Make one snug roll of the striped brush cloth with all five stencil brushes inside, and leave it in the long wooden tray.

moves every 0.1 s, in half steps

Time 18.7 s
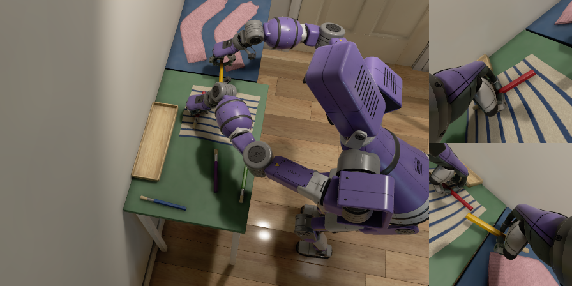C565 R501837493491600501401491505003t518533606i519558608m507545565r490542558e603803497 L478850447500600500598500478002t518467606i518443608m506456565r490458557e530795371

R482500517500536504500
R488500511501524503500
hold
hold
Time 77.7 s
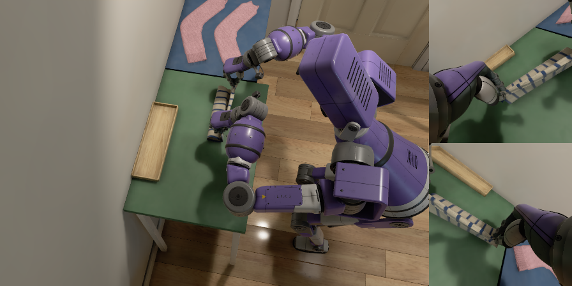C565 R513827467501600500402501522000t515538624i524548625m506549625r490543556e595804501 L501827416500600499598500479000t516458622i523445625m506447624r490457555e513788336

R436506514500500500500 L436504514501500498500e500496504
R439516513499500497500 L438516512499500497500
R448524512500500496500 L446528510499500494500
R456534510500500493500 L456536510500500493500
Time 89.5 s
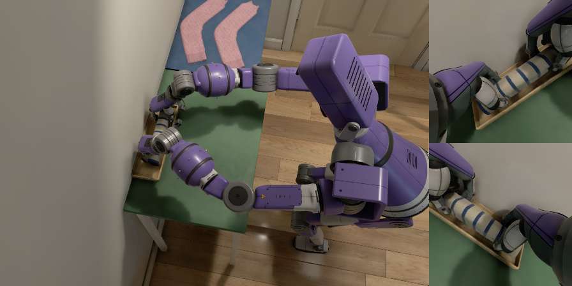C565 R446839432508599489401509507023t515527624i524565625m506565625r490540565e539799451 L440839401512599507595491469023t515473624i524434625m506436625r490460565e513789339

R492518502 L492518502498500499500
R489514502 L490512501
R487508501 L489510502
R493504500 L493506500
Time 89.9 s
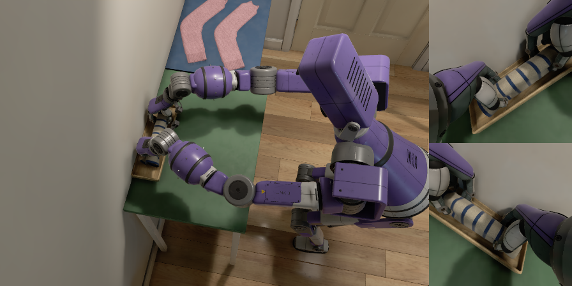C565 R444842433509599489401510507023t515527624i524565625m506565625r490540565e538796447 L438843401513599506595490469023t515473624i524434625m506436625r490460565e514790344

R497502501
hold
hold
Ri500499500 L497500501
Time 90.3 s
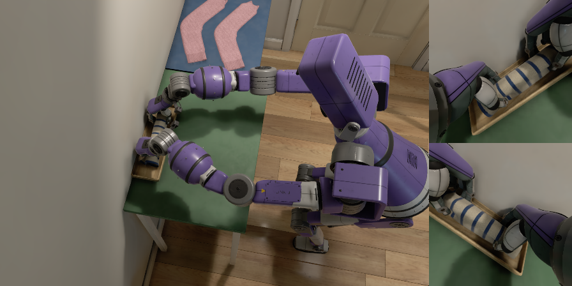C565 R443843433509599489401510507023t515527624i524565625m506565625r490540565e537796446 L438843401513599506595490469023t515473624i524434625m506436625r490460565e514790344

R499500502t500498500i500502500m500503500 Lt500502500i500498500m500497500
R496500502501500503500t500492500i500508500m500509500 L496500502501500503500t500508500i500492500m500491500r500500501
R494500501500500507500t500489500i500512500m500512500r500500501 L494500501503500507500t500511500i500489500m500487500
R494500501502500515500t500491500i500511500m500511500 L496500500505500515500t500510500i500491500m500489500r500500501
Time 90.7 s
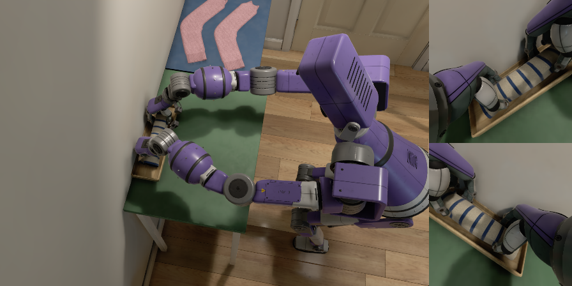C565 R443843433507599489401507507035t515520624i524572626m506569625r490540565e538797447 L437843401511599507595492469036t515479624i524427625m507429625r490460565e514791344

R493498503503500521500m500512500 L494500498506500520500m500491500
R492494502501500524500m500513500e526534541 L493498500508500524500m500491500
R493492503502500527500m500515500 L493494500510500525500m500490500
R493486503501500524500m500516501 L496488500508500521500m499490500
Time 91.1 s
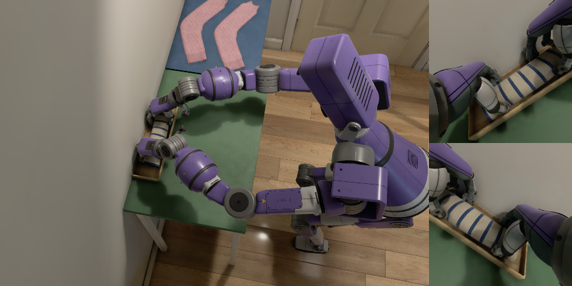C565 R442843433492599490401493508044t515516624i524579626m506571625r490540566e544806455 L436843402496599512595507469046t515485624i524422625m507427625r490460566e514795333

R494480501501500517500m500515500 L496484500505500515500m499490500
R494472501m500514500 L496474500504500509500m499491500
R496464502 L498466499m500492500e496478488
R502452504 L504456498501500498500e495472490
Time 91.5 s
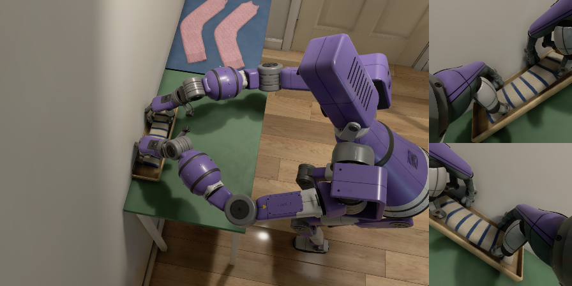C565 R442840433482598491402483508048t515515624i524579626m506578625r490540566e545808458 L436839402486598515594518470049t515485624i524422625m506421625r490460566e514794329

R512446503m500511499 L513450491
R535450508499498494500m500507499 L532452480499500494500
R560458514m500499500 L550460466497500493500m500503500
R580466520499500494500m500492501 L566466452m500506500
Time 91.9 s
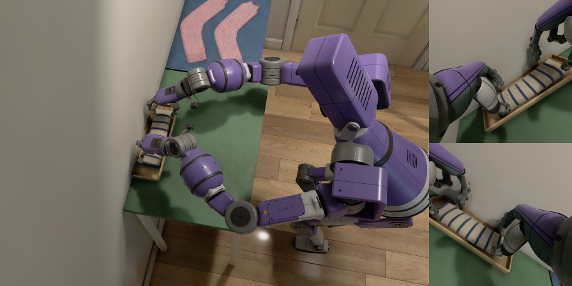C565 R449828435483598491402484507053t515515624i524579626m506588625r490540566e548807465 L442828397489598514594515470051t515485624i524422625m506416625r490460566e514789321

R589478524500500493500m500491501 L573474445499502494500e520486418
R586484524500500493500m500493500e548508559 L572482444497502493500
R582488524500500493500e547502553 L566486449497500493500
R576488522499500494500 L562490454499500494500
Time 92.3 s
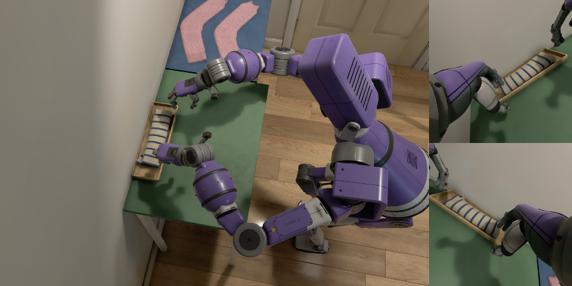C565 R466824439486599491401487507049t515515624i524579626m506579625r490540566e559809478 L456824387491599513594512469049t515485624i524422625m506421625r490460566e519787304

R565490518499500494500 L554492461499500494500
R552492515 L543492466
R540494511500500496500 L533494474
R523498508 L519498486499500497500
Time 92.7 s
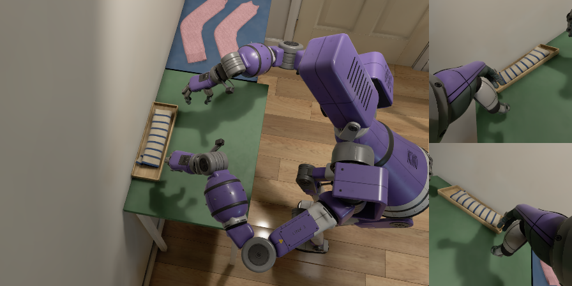C565 R480822443489599490401490508048t515515624i524579626m506579625r490540566e566810484 L468822378494599513595510469049t515485624i524422625m506421625r490460566e524786295

hold
hold
hold
hold
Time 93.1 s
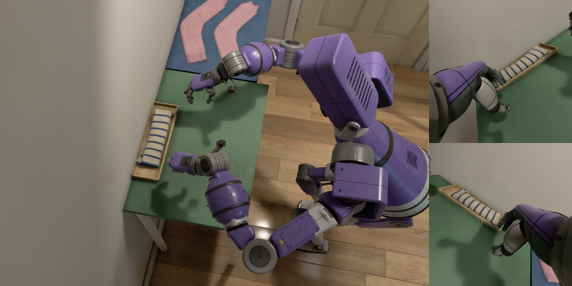C565 R481822443490599490401491508048t515515624i524579626m506579625r490540566e566810485 L468822377495599512595509469049t515485624i524422625m506421625r490460566e524786295

hold
hold
hold
hold
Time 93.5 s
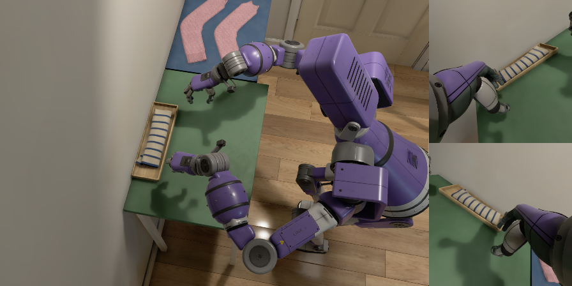C565 R481822443490599490401491508048t515515624i524579626m506579625r490540566e566810485 L468822377495599512595509469049t515485624i524422625m506421625r490460566e524786295

hold
hold
hold
hold
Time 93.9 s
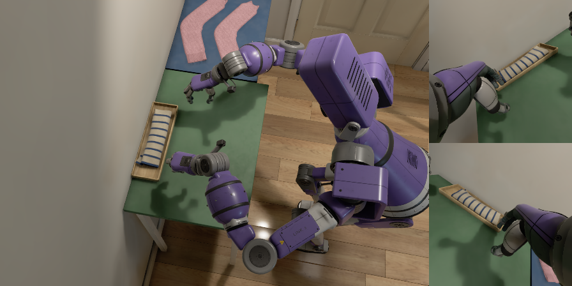C565 R481822443490599490401491508048t515515624i524579626m506579625r490540566e566810485 L468822377495599512595509469049t515485624i524422625m506421625r490460566e524786295

hold
hold
hold
hold
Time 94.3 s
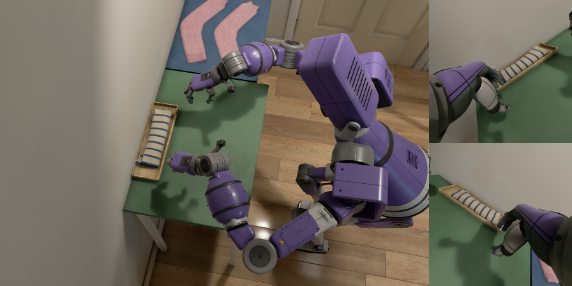C565 R481822443490599490401491508048t515515624i524579626m506579625r490540566e566810485 L468822377495599512595509469049t515485624i524422625m506421625r490460566e524786295

done
